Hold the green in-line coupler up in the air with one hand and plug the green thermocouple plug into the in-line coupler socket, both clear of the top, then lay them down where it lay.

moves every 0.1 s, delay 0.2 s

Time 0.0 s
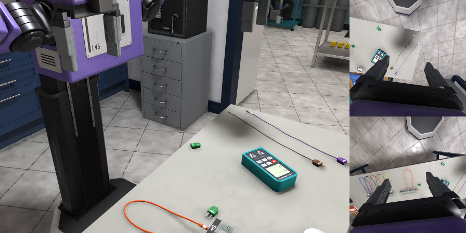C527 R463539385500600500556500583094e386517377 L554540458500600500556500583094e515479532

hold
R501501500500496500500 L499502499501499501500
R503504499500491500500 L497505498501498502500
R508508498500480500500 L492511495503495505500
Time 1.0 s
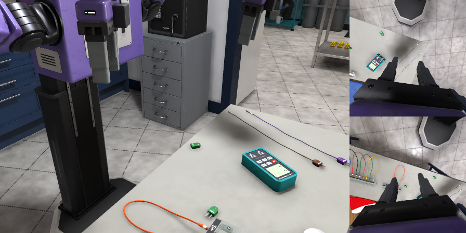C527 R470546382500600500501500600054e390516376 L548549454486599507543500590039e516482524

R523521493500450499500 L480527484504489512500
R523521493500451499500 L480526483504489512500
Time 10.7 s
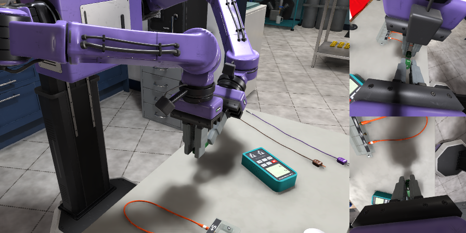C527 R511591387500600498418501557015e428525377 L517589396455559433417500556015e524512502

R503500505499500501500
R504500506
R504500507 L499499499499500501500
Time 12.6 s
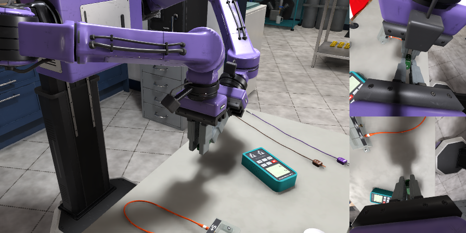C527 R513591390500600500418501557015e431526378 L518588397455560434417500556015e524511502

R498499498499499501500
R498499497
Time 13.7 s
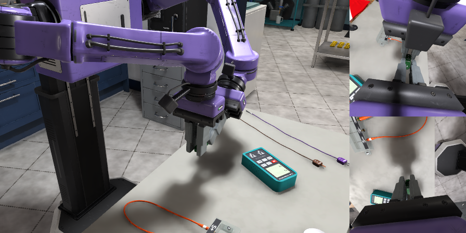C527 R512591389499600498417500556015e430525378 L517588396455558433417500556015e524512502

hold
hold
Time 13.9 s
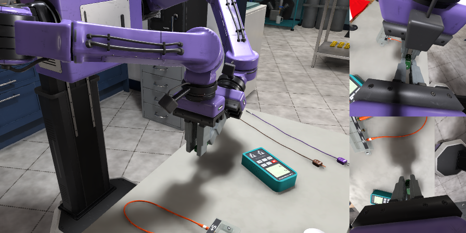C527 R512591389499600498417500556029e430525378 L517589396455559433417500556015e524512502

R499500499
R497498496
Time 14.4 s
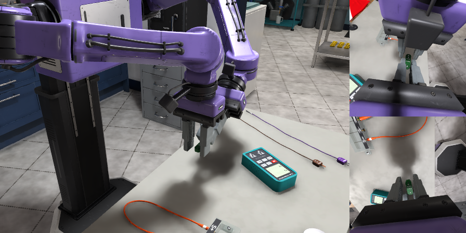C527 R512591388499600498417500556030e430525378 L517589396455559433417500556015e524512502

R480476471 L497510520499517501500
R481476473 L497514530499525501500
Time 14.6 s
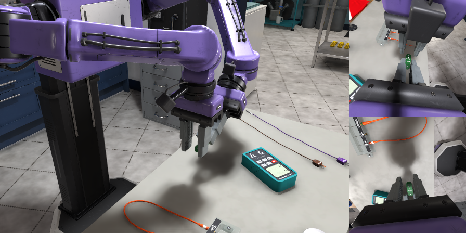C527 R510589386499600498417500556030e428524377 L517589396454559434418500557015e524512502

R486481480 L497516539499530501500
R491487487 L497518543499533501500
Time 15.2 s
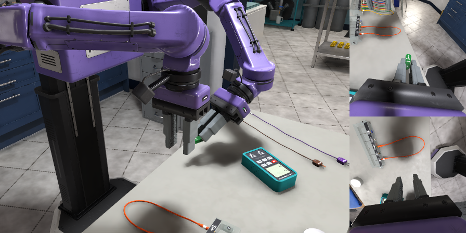C527 R502580375500600498417501556030e419521375 L516596413428557460452501588015e529523503

L499528519
L500520509
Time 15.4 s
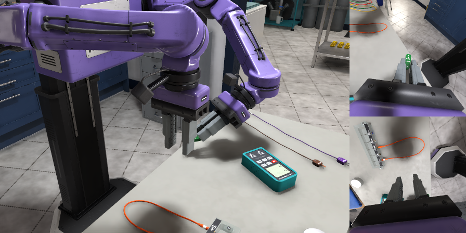C527 R502580374500600498417500556030e419520375 L515601420422556473468500595015e529529502

L500511503
hold
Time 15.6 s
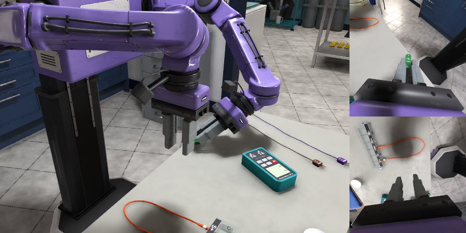C527 R502580374499600498417500556030e419520375 L515606424420556478473500596015e530532502

L500501500
L500500500500500499517
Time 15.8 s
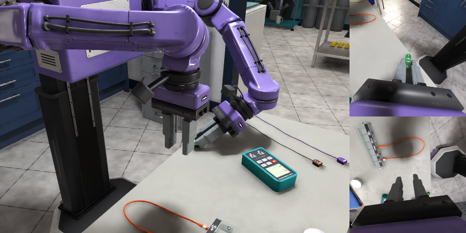C527 R502580374499600498417500556030e419520375 L515609424420555478473500596015e530534502

hold
L500500500
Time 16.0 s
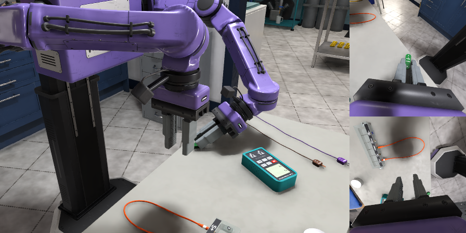C527 R502580374499600498417500556030e419520375 L515609424420556478473500596015e530534501

hold
hold
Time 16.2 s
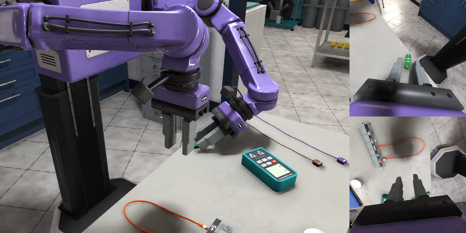C527 R502580374499600498417500556030e419520375 L515609424420556478473500596031e530534501

hold
L500494500
L502487501
L507475502
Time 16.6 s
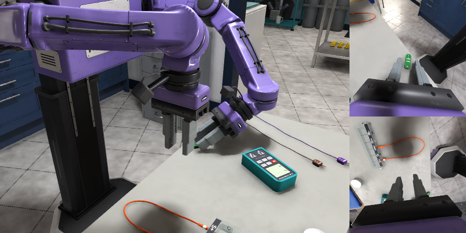C527 R502580374499600498417500556030e419520375 L515609424420556478473500596032e530534501

L513467504
L518464505
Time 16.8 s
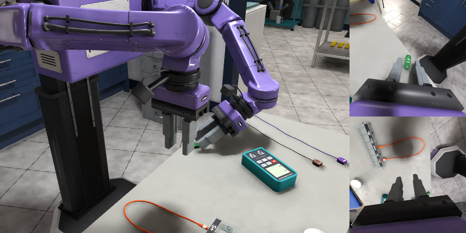C527 R502580374499600498417500556030e419520375 L516607424420556478473500596032e530532502

L520468506
L516476505
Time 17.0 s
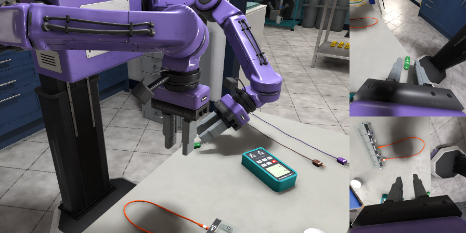C527 R502580374499600498417500556030e419520375 L517602425420556478473500596032e531529503

L510484503
L505491501
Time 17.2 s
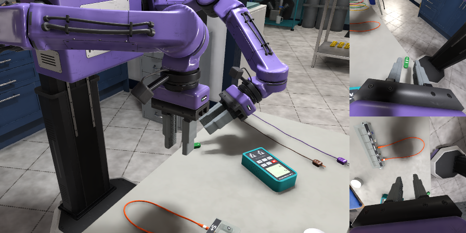C527 R502580374499600498417500556030e419520375 L521596426421557478473500596032e531526505

hold
hold
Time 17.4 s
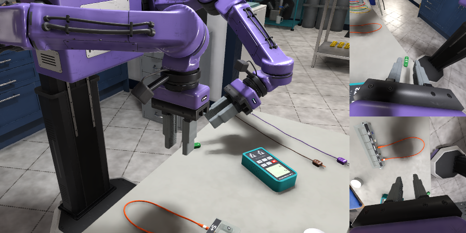C527 R502580374499600498417500556030e419520375 L523593427420556478473500596032e532525506

hold
hold
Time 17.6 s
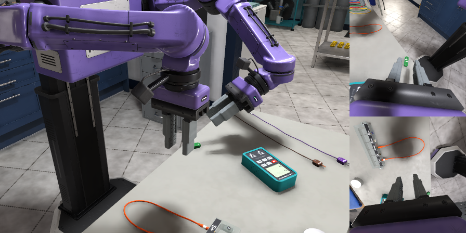C527 R502580374499600498417500556030e419520375 L524592427420556478473500596032e532525506

hold
hold
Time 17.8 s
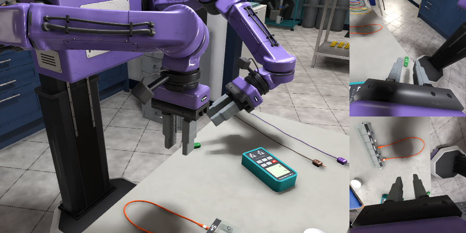C527 R502580374499600498417500556030e419520375 L524592427420556478473500596032e532525506

hold
hold
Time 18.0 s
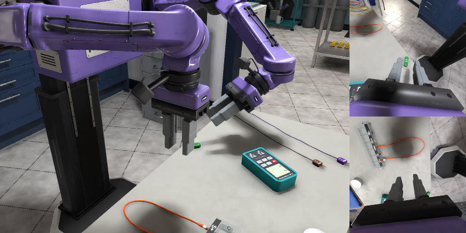C527 R502580374499600498417500556030e419520375 L524592427420556478473500596032e532525506

hold
hold
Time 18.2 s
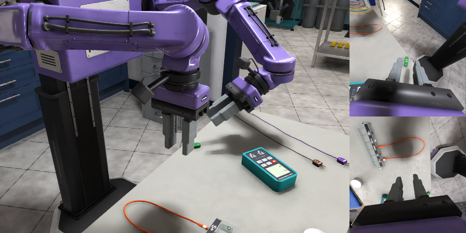C527 R502580374499600498417500556030e419520375 L524592427420556478473500596032e532525506

hold
hold
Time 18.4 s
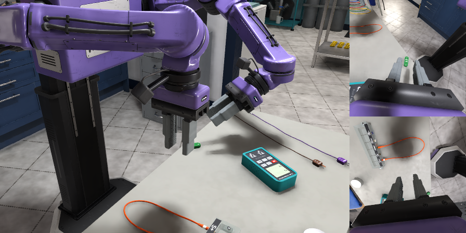C527 R502580374499600498417500556030e419520375 L524592427420556478473500596032e532525506

done
